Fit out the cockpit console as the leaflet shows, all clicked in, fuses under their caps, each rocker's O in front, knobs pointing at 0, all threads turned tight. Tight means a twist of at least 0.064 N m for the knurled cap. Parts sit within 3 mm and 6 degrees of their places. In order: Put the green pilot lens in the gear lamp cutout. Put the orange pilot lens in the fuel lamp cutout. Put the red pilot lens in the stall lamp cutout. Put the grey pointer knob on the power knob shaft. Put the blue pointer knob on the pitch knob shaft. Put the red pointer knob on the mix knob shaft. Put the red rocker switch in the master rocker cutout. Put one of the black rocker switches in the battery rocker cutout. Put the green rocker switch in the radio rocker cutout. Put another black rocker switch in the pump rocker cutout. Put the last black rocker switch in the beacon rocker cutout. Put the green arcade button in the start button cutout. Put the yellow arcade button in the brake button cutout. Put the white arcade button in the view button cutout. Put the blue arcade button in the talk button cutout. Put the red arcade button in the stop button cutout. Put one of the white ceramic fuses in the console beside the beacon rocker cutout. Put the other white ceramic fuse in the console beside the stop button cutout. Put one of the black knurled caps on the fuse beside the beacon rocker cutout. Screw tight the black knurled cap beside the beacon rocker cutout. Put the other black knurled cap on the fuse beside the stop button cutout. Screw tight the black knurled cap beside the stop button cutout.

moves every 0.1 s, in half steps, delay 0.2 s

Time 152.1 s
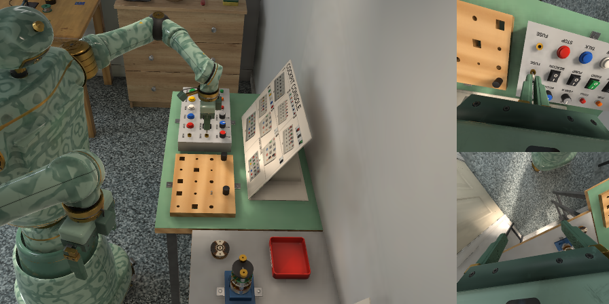C543 R443679369501600501526499597110e378633337 L492725525500600500498500600005e447662581

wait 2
L500502500
L500508500
L500518500
L500526500
L498530500
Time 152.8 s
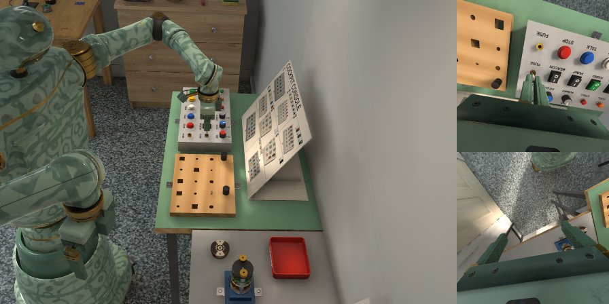C543 R443679369501600501526499597110e378633337 L492727524500600500497500600005e447662581

L498528500
L498516500
hold
hold
L500502500500500500514
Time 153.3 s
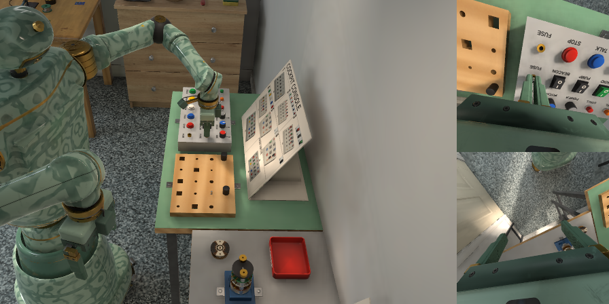C543 R443679369501600501526499597110e378633337 L492733524500600500497500600005e448665581

hold
hold
hold
L498486500
L498466500
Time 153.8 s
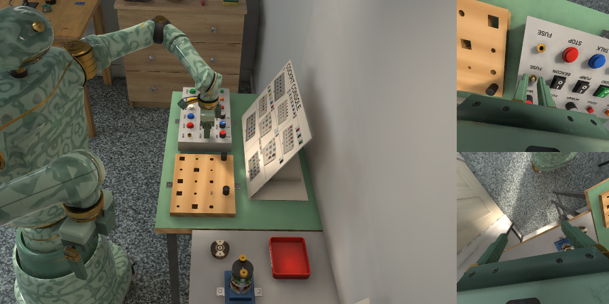C543 R443679369501600501526499597110e378633337 L492733524500600500497500600019e448665580

L501458486
L504468460
L508480428e544480454
L511492403
L513496389
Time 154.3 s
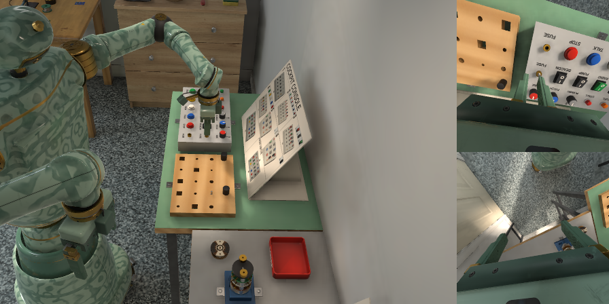C543 R443679369501600501526499597110e378633337 L493726519500600500497500600019e450662579

L512498385
L512498383
L512500383
L512500385
L512502385
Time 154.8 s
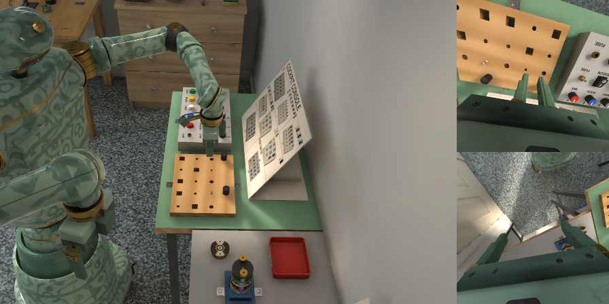C543 R443679369501600500526499597110e378634337 L496725490499600501497499600019e464659557

L509512397498500498500
L508528420
L505536448
L503534476
L502522496
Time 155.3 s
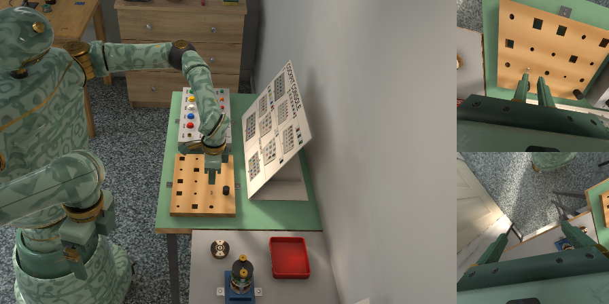C543 R443679369501600501526499597110e378634337 L498729465499600501497499600019e472661532

L500510502
hold
hold
hold
hold
L498514502
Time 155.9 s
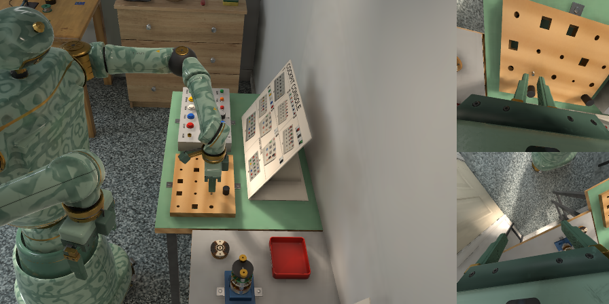C543 R443679369501600501526499597110e378634337 L498733463500600500497500600019e472664529

L498528502
L498534502
L498528500
L498518500
hold
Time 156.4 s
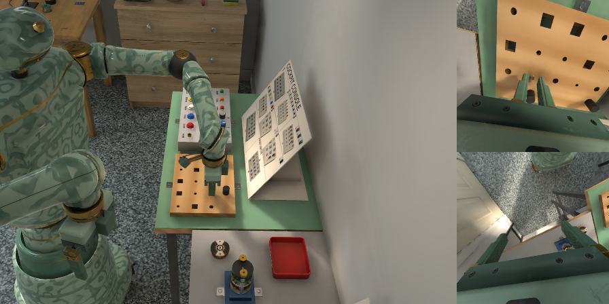C543 R443679369501600501526499597110e378634337 L498739463500600500497500600019e472667529

hold
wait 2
L500500500500500500497
hold
L498500500500500500497
hold
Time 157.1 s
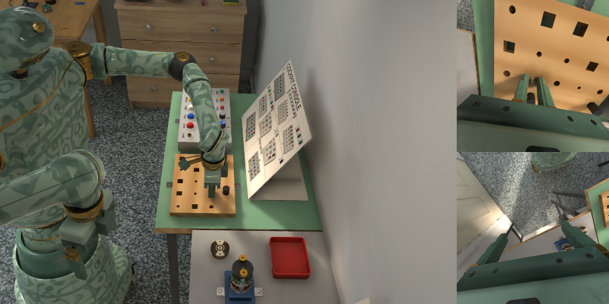C543 R443679369501600501526499597110e378634337 L498740463500600500497500600016e472668529

L498498500500500500497
L500498500
L500498500500500500497
hold
L498500502500500500497
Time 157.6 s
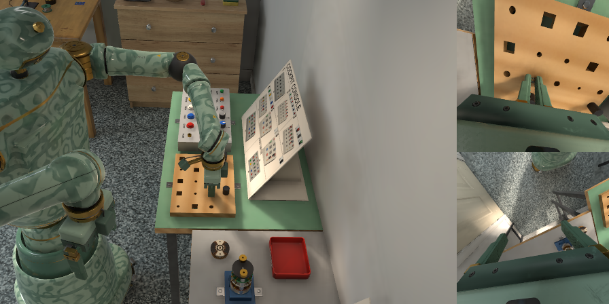C543 R443679369501600501526499597110e378634337 L498740463500600500497500600010e472668529

hold
L500488500
L500468500500500500507
L498446504
L494430510
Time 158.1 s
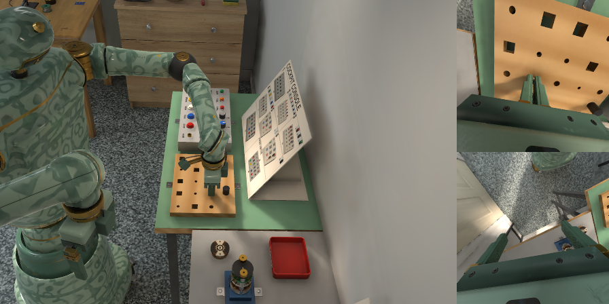C543 R443679369501600501526499597110e378634337 L498740463500600500497500600005e472668529

L489430531
L479444555
L470466580
L465484596
L463494604
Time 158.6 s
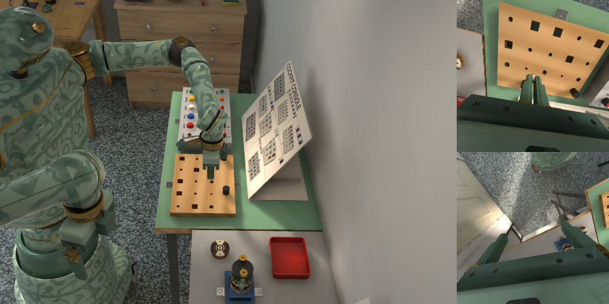C543 R443679369501600501526499597110e378634337 L496725469500600500497500600005e471658537

L463498604
L461500604
L461502606
L461502606
L461500606
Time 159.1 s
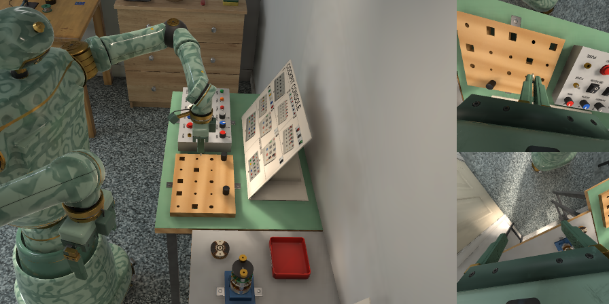C543 R443679369501600501526499597110e378634337 L487722495501600499498501600005e462657562

L463502598
L468506584
L479512559
L488516533
L495514512
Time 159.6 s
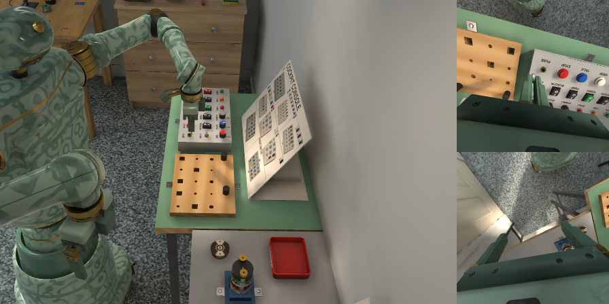C543 R443679369501600501526499597110e378634337 L479723520501600499497501600005e444660584

L498508502
hold
hold
L500500502
hold
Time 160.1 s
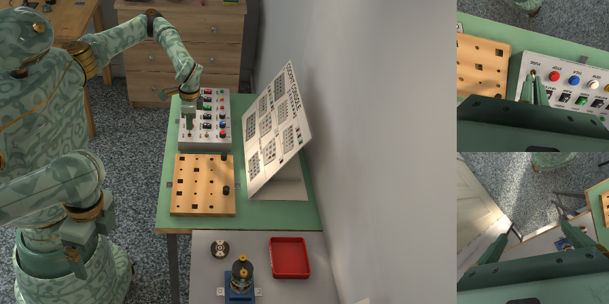C543 R443679369501600501526499597110e378634337 L477725524500600500497500600005e441662587

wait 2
L498502500
L496508500
L496518500
L498526500
L500530500
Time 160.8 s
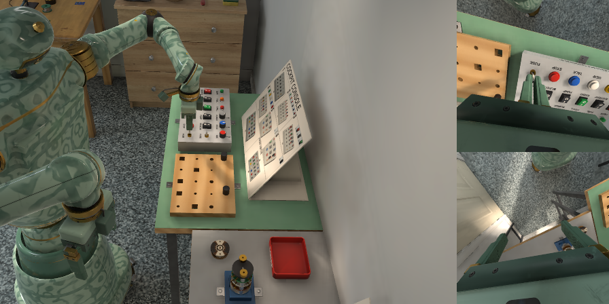C543 R443679369501600501526499597110e378634337 L477726524500600500497500600005e441662587

L500528500
L498516500
hold
hold
hold
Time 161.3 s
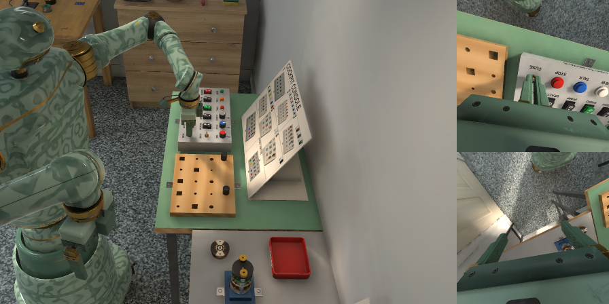C543 R443679369501600501526499597110e378634337 L477733524500600500497500600005e441664586

L500500500500500502528
hold
L500500500500500500500
L498500500
L498490500
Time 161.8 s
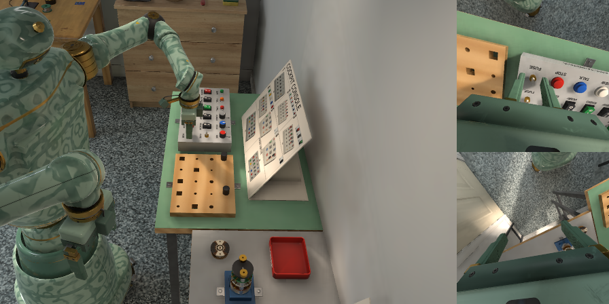C543 R443679369501600501526499597110e378634337 L477733524500600500497500600033e442664586

L500476498
L517470489
L543476472
L566488455
L579496444e567486435
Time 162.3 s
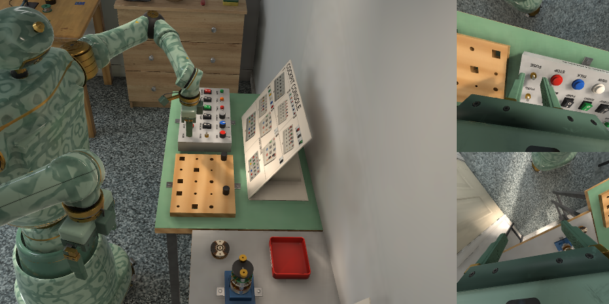C543 R443679369501600501526499597110e378634337 L478729524500600500497500600033e442663586

L585498442
L589498442
L579506446
L564516455
L543522470
